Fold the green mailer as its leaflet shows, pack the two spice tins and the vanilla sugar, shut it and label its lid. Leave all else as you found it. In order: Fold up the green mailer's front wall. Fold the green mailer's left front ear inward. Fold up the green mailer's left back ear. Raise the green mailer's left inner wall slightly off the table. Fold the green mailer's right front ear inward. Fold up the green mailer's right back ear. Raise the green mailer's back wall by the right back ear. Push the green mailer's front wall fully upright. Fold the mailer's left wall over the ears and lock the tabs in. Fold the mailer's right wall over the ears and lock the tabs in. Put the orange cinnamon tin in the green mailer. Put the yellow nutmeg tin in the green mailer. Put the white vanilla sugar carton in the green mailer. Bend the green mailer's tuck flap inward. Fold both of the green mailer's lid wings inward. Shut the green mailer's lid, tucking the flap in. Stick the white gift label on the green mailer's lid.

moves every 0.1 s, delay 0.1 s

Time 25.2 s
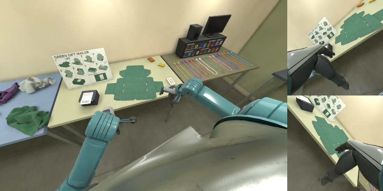C550 R538624344500600500451500587096t515488623i521606624m504606625e606588278 L464611299500600500549500413096t515512623i521394624m504394625e442607231 E471551

hold
R500502500 L500503500e493501503
R500509500e500508500 L500509500e488505506
R500517500e500516500 L499517500e490514506
R500524500e499521500 L500523500e497522502
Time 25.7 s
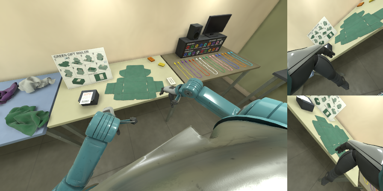C550 R538625344500600500451500587096t515488623i521606624m504606625e606587278 L464612299500600500549500413096t515512623i521394624m504394625e440606231 E471551

R500528500e499524499 L500528500e502526497
R500527500e499523499 L500527500e505526496
R500524500e499522500 L500524500e506525498
R500521500e500521500 L500521501e506524500
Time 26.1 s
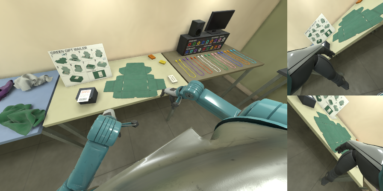C550 R539626342500600500451500587096t515488623i521606624m504606625e607587275 L465614297500600500549500413096t515512623i521394624m504394625e441607229 E471551

R500521500e500521500 L500521500e506524500
R500521500e499521500 L500521500e506525499
R500518500e500521501 L500518500e506524501
R500512500e500517502 L500512500e505519505
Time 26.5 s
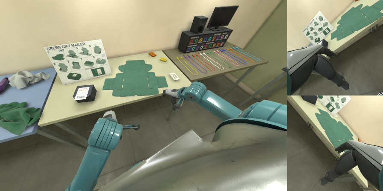C550 R541626339500600500451500587096t515488623i521606624m504606625e609587273 L467613294500600500549500413096t515512623i521394624m504394625e445608226 E471551

R500504500
hold
hold
hold
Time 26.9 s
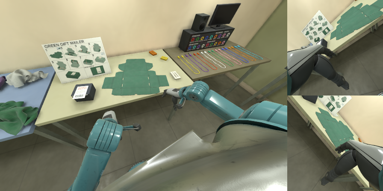C550 R541624338500600500451500587096t515488623i521606624m504606625e609587272 L467611293500600500549500413096t515512623i521394624m504394625e447609226 E471551

hold
L500500500
B505500496
B514499487
B526498477
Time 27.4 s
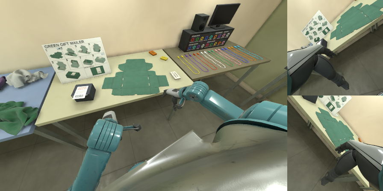C550 R541624338500600500451500587096t515488623i521606624m504606625e609587272 L467611293500600500549500413096t515512623i521394624m504394625e446609226 E471551

B537497467
B547496458
B555495451
B560494447
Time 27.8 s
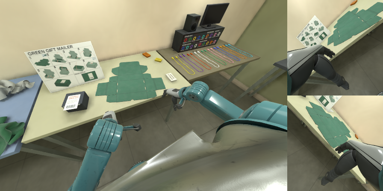C550 R541624338500600500451500587096t515488623i521606624m504606625e609587272 L467611293500600500549500413096t515512623i521394624m504394625e447609226 E471551

B564494443
B565494442
B564493443
B560493446
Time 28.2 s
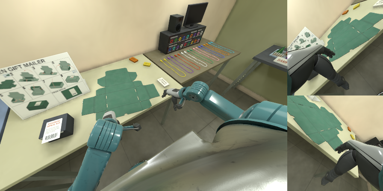C550 R541624338500600500451500587096t515488623i521606624m504606625e609587272 L468611293500600500549500413096t515512623i521394624m504394625e447609226 E471551

B554494450
B547496457
B538497466
B528498475
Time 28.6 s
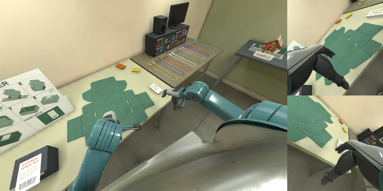C551 R541624338500600500451500587096t515488623i521606624m504606625e609587272 L468611293500600500549500413096t515512623i521394624m504394625e447609226 E471551

B517499485
hold
hold
hold
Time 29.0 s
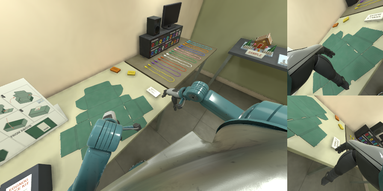C551 R541624338500600500451500587096t515488623i521606624m504606625e609587271 L468611293500600500549500413096t515512623i521394624m504394625e447609226 E471551

hold
hold
hold
hold
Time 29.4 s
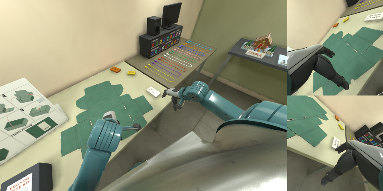C550 R541624338500600500451500587096t515488623i521606624m504606625e609587272 L468611293500600500549500413096t515512623i521394624m504394625e447609226 E471551

E504501
E524505
E554512
E583519
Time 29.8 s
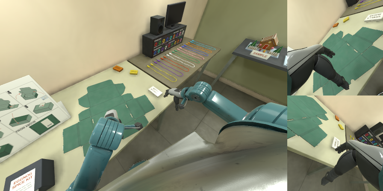C551 R547624336500600500456500590096t515488623i521606624m504606625e611587266 L471611295500600500544500410096t515512623i521394624m504394625e446609229 E474551

E597522
E589521
E562514
hold
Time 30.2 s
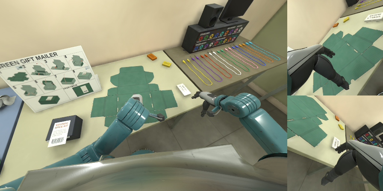C556 R583622313500600500492500600096t515488623i521606624m504606625e617585224 L497609303500600500508500400096t515512623i521394624m504394625e450607251 E496556

hold
hold
hold
hold
hold
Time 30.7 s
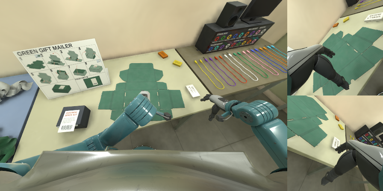C557 R589622306500600500500500600096t515488623i521606624m504606625e616585215 L502609303500600500500500400096t515512623i521394624m504394625e451607255 E500557

hold
Li499500500m500504500
Li498500500m500524497
Li496500500m501550480
Li495500500m502554456
Lm501533457
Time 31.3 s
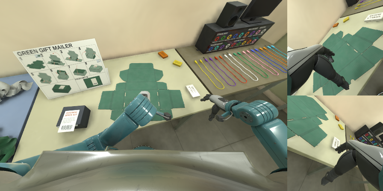C557 R589622306500600500500500600096t515488623i521606624m504606625e616585215 L502609303500600500500500400083t515512623i518395624m505434614e451607255 E500557

Lm501512474
hold
Lm501501495
R499500500 Lt500499500i500501500
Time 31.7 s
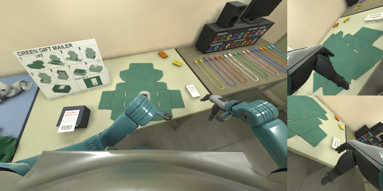C557 R589622306500600500500500600096t515488623i521606624m504606625e616585215 L502609303500600500500500400071t515512623i515396624m506456578e451607255 E500557

R489500505500494500500 L493502501501503500500t500498501m500500497
R475499511500486500500 L484505502501508499500t500499500i500502500
R467498515501482499500 L478507502502510499500t500496501
R465498515501481499500 L477506502502511499500t500495501
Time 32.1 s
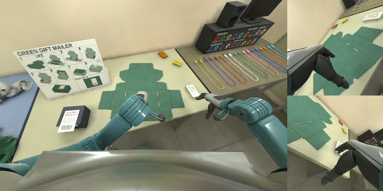C557 R582622309500600500487500599096t515488623i521606624m504606625e617585219 L498610304501600501493501400066t515510623i516402626m506456574e447607254 E500557

R466499515501481500500 L478506502502511499500t500495501i500497499
R466499515500481500500 L478506502502510499500t500491502i500503501m500500498
R465499516500481500500 L478507502502510499500t500496500i500498499m500501500
R465498515501481500500 L478506502502511499500t500496500i500498499
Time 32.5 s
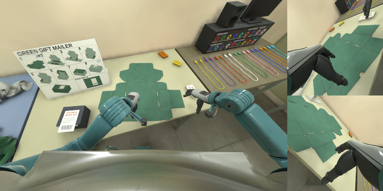C557 R567621316501600501461500592096t515488623i521606624m504606625e617587232 L489613305502600504478505403057t515503625i516405627m506456573e433608250 E500557

R466498515501482500500 L478507502502511499500i500499498m500500501
R466498515501482500500 L478506502502510499500t500497499i500502499
R465499515500481500500 L478506502502510499500t500497500i500504500
R465499515500481500500 L478506503502510499500t500499500
